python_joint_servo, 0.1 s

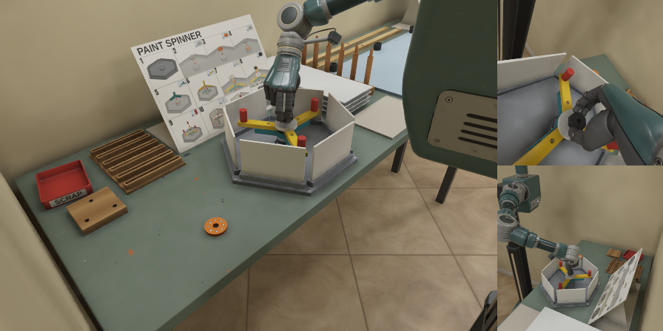R joints 72 68 -97 85 126 -68 -103, 439 -303 106, 0 1 -100, -25 97 1, 26, tips 16 26 124, 24 66 125, 7 69 126, -11 43 56, -22 41 51. Torso joints 859. Base. Camera 58 377 529, 48 -64 -60, -82 -57 -5
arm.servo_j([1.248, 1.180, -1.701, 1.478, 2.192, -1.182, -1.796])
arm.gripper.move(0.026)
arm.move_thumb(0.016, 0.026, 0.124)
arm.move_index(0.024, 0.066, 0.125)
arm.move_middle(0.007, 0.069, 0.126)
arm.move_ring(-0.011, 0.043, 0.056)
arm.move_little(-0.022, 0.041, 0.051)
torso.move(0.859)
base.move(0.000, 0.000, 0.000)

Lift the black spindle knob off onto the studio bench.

arm.servo_j([1.309, 1.029, -1.744, 1.349, 2.117, -1.468, -2.139])
arm.gripper.move(0.012)
arm.move_thumb(0.014, 0.049, 0.117)
arm.move_index(0.022, 0.053, 0.122)
arm.move_middle(0.006, 0.055, 0.120)
arm.move_ring(-0.011, 0.043, 0.055)
torso.move(0.858)
